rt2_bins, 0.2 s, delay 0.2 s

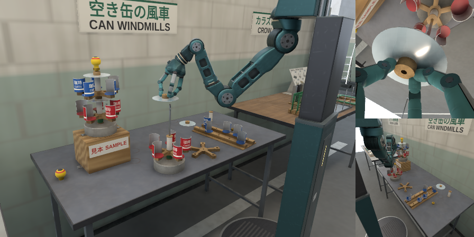R 404 373 370, -5 39 -92, -97 -23 -5, 17, tips 0 -40 155, 5 3 150, -4 2 150. Base. Camera -387 1195 643, 63 -71 -32, -74 -67 2

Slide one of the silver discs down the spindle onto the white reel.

0 127 126 126 128 128 128 250 128 128 128 128 128 128 128 128 128 128 128 128
